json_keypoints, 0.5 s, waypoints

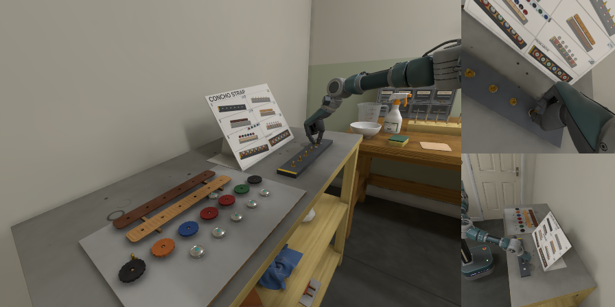R 393 -700 39, -16 4 -99, 96 -21 -17, 0, tips 16 38 124, 16 55 125, 6 44 66, -10 42 59, -22 40 53. Base. Camera 283 194 352, 47 -80 -37, -88 -47 -9
{"arm": {"points": [412.4, -704.6, 157.5, 383.1, -698.2, 40.9, 402.4, -702.3, 37.5], "thumb": [15.8, 37.7, 123.9], "index": [16.2, 54.7, 125.1], "middle": [6.5, 43.7, 66.3], "ring": [-9.7, 41.9, 58.7], "little": [-21.6, 40.3, 53.3]}, "base": [0.0, 0.0, 0.000]}

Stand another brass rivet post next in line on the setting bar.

{"arm": {"points": [411.9, -705.4, 154.3, 383.3, -698.5, 37.5, 402.6, -702.7, 34.3], "thumb": [15.5, 42.2, 123.2], "index": [17.2, 50.1, 123.2], "middle": [6.4, 43.7, 66.2], "ring": [-9.8, 42.1, 58.6], "little": [-21.2, 40.3, 53.7]}}
